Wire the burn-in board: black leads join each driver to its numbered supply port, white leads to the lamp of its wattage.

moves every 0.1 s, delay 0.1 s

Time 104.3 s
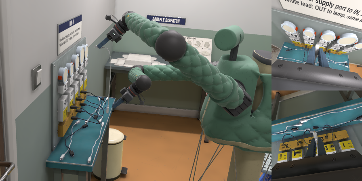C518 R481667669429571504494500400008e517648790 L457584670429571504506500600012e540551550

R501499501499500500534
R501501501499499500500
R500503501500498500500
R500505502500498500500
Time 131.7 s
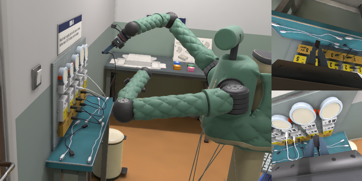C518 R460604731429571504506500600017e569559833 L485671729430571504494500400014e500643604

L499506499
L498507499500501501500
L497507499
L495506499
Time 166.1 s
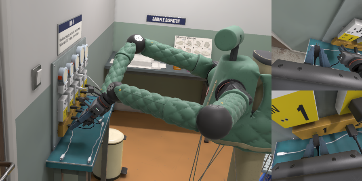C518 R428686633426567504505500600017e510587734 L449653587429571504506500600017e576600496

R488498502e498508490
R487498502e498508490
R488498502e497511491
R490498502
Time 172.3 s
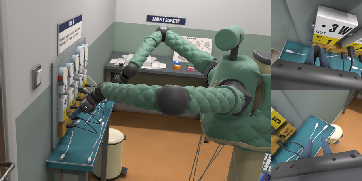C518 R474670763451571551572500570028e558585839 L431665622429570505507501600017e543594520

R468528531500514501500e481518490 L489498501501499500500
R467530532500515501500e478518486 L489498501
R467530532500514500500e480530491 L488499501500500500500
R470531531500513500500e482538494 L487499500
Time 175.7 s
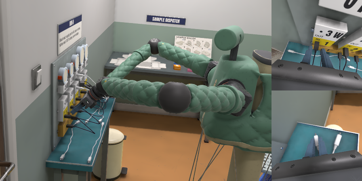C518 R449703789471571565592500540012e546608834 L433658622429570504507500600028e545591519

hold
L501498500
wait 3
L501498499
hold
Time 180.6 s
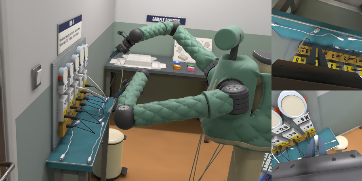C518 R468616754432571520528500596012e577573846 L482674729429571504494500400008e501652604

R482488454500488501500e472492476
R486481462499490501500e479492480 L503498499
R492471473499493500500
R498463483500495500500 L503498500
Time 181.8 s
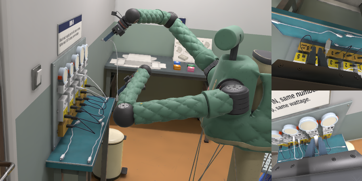C518 R460585731430571504506500600012e569558832 L485667729429571504494500400008e501649606

hold
hold
hold
hold
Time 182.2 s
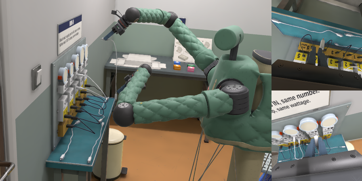C518 R460584731429571504506500600012e569558832 L485666729429571504494500400008e501649606

hold
R502499497 L501499498
hold
hold
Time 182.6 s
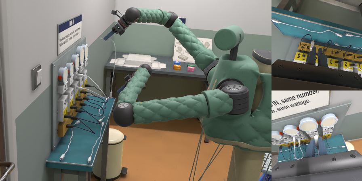C518 R460584731429571504506500600012e569558832 L485666729429571504494500400008e501649606

hold
hold
hold
hold
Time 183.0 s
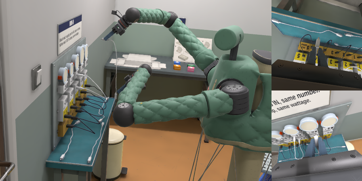C518 R460584731429571504506500600012e569558832 L485666729429571504494500400008e501649605

R501498498
hold
hold
hold
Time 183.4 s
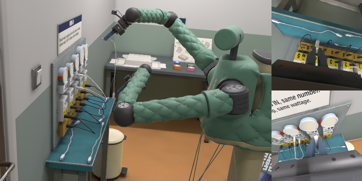C518 R460584730429571504506500600012e569558832 L485666729429571504494500400008e501649605

hold
hold
hold
hold
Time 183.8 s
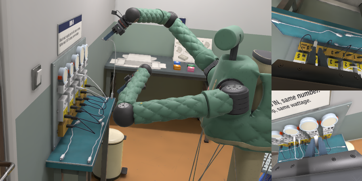C518 R460584730429571504506500600012e569558832 L485666729429571504494500400008e501649605

L500499499500500500540
L500501499500500500540
L499504499500500500540
L498506499500500500534
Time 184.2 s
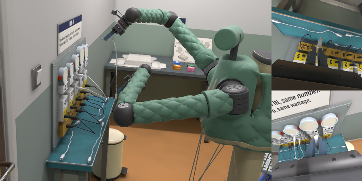C518 R460584730429571504506500600012e569558832 L485667729429571504494500400014e501649605

L498507499
L497508499500500501500
L495507500
L492507500
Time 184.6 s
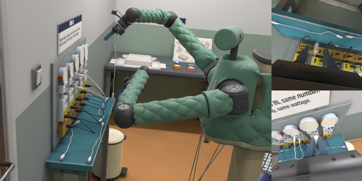C518 R460584730429571504506500600012e569558832 L483670729429570504494500400048e501651605

L489505500e500501496
L488504499
L490501499
L494501500
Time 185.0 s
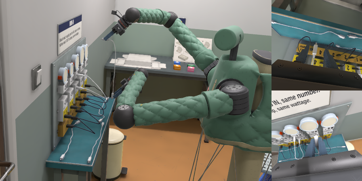C518 R460584730430571504506500600012e569558832 L479673729429570504494500400048e501651604

hold
L500499499
hold
hold
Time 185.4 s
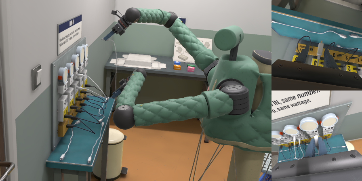C518 R460584730429571504506500600012e569558832 L477674729429570504494500400048e501652604

hold
hold
hold
L501498500501501500460
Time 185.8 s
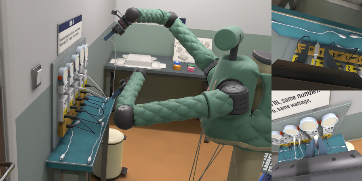C518 R460584730429571504506500600012e569558832 L477674729429570504494500400048e501652604

L501498500501501500460
L501498499500500500460
L501498499500500500460
L501499499500500500478
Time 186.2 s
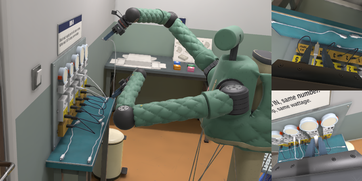C518 R460584730429571504506500600012e569558832 L477674729429570505493500400022e501652603

L501499499
hold
hold
L501497500498502501500
L501495501495505501500
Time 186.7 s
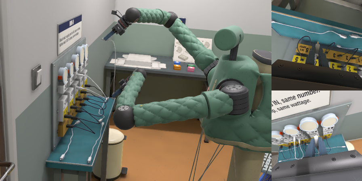C518 R460584730429571504506500600012e569558832 L477674729429570505493500400012e501652603

R502499501 L501493502490510501500
R502500505 L500491503485515500500
R502501511 L500487505479520501500e494464504
R502503516 L499484507475524501500
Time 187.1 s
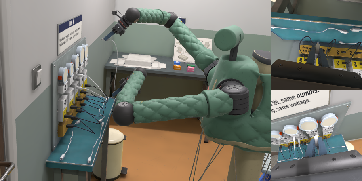C518 R460585731429571504506500600012e569558832 L477672730429570505481487403012e500646604

R503505522e508511514 L499483508473526502500
R502506527e510514516 L498482508472528501500
R503506530e512517518 L497481508472528501500
R503508531e512520519 L496481508472527501500
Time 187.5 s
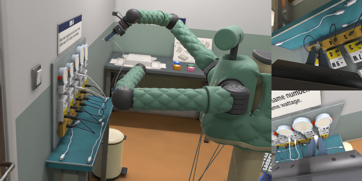C518 R460587741429571504506500600012e574562838 L476666734428570504450453428012e498626607

R503508532e513520519 L495481507472527502500
R502508533e513520518 L494480507471528502500
R503509533e514520518 L492481507471528502500
R503509532e514520517 L491482507471528501500
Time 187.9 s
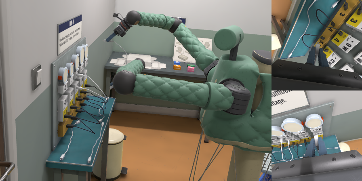C518 R461591754429571504506500600012e581569847 L474659737428570504432431476012e499608611

R502511530e512519515 L490483507472527501500
R501514528e512519514 L489483507471528501500
R501518526 L487485506471528502500
R501521524 L486487506472528502500
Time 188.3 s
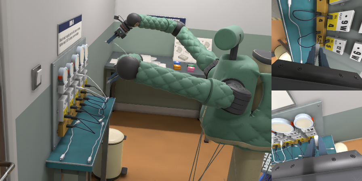C518 R462596768429571504506500600012e588576853 L469652741428570504435431532012e502591615

R500524522 L483488505471528502500
R500524520 L482491505471527501500
R500526520 L480493504471528502500
R500526520 L479495503472528502500e506484514
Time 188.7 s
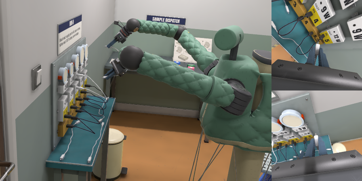C518 R461606777430571504506500600012e593585858 L462648744428569503459453578012e505581619

R500525519 L478498502474526502500
R500524518e507515507 L476499502476523501500
R500520514e506510505 L476502502481518501500
R500515511 L476502501487513501500
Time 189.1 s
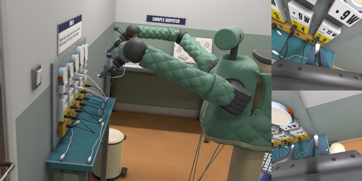C518 R461618786429571504506500600012e598592862 L452648746428569504493487599012e508574622

R501510507 L479502500492508501500
R501505504 L483502499
L489501499
L493500499500500500500
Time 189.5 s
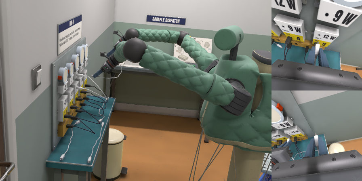C518 R461623790429571504506500600012e600594863 L443649746427569504506500600012e507574624

hold
hold
hold
L498498500
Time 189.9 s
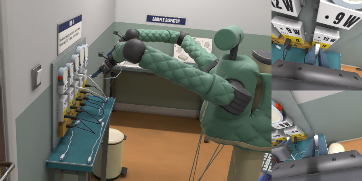C518 R461623790429571504506500600012e600594863 L441650746427569504506500600012e507575625

L494498500
L491498500
L490499499
L489498499
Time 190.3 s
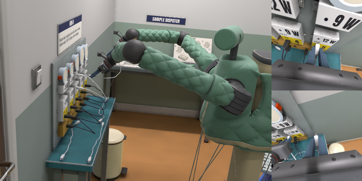C518 R461623790429571504506500600012e600594863 L439650747427569504506500600012e507576625

L489498499e498507509
L489498499500501501500
L487499500
L488499500
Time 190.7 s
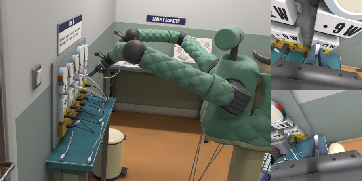C518 R461623790429571504506500600012e600594863 L435650747427569504506501600012e507577626

L488499500
L490499500
L494499500
L498499499
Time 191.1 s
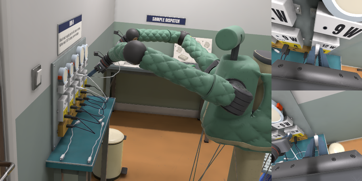C518 R461623790429571504506500600012e600594863 L434650747428569504506501600012e506578627

L501499499501500501500
L502499499
hold
hold
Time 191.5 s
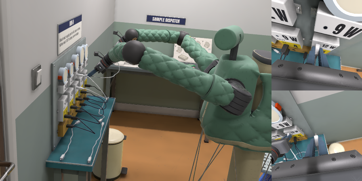C518 R460624790430571504506500600012e600594863 L434650747427568504506500600012e506577626

hold
hold
L502499499500500500516
hold
hold
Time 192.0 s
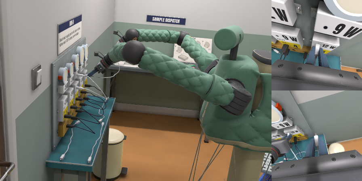C518 R461623790429571504506500600012e600594863 L434650747427568504506500600012e506577626

hold
hold
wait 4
L503496499
L507493499
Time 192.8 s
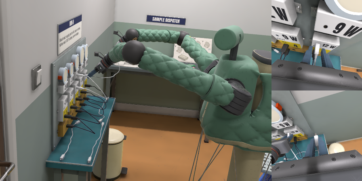C518 R461623790429571504506500600012e600594863 L435650747427568504506501600028e507577626

L513488497
L520485495
L530482490e504488494
R501498498 L539480487e506484490
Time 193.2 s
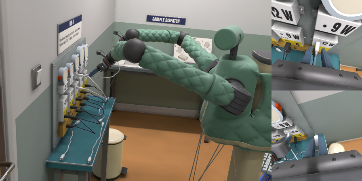C518 R461623790429571504506500600012e600594863 L439646746427568504506500600028e507574624

R501498495 L548480482e508481485
R500499489 L552483478
R499499479 L554485473
R497499470 L551487470500499499500
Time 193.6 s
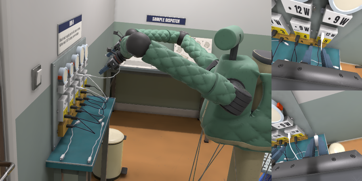C518 R461623788429571504506500600012e599594863 L457639739427568504506500600028e511565616

R495500458 L544493464500497499500e508488476
R495501452e465482480 L533498459500495499500
R495501448e462482477 L521504452500493499500
R494500445e460483475 L512509445500492499500
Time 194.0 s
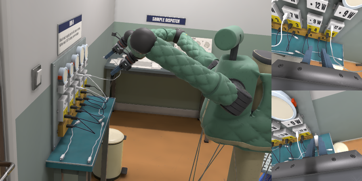C518 R459624773430571504506500600012e588588857 L474636726427568502503500600028e515558604

R494501445499500500500e459485472 L503514440500490499500
R494501445e459484470 L498516437500489499500
R495500445e460485468 L496517437500489500500
R495500445e459487466 L496518436500489500500
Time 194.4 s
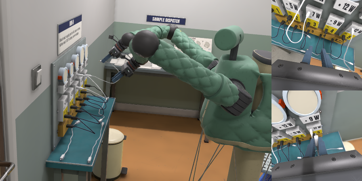C518 R455625751430571504507501600012e573580847 L476641702428569493490500600028e518559588

R494501448e461489465 L496518436499488499500
R491501453 L495516437500489499500
R488502459 L496517436500489499500
R485502465 L496517436500489500500e511517458
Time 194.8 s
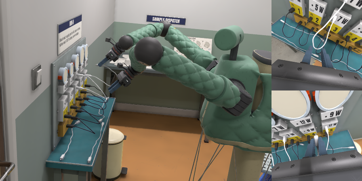C518 R452626730430571504506501600012e559574834 L474649677430569482475500597028e521563570

R482503473 L496517438500488500500e512516462
R480504479 L496517436500488500500e514518461
R481504485 L496518436500489499500e516519460
R485503488 L496517437500489499500e517519461
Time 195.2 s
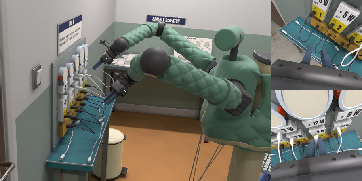C518 R444628719430571504506501600012e549573824 L471657651434570472460499592028e527569552

R491501492 L496516440500489500500e517519465
R494499496500500501500 L497514445500490500500e516518469
L498511453500492500500
L499509463500493500500e510522477
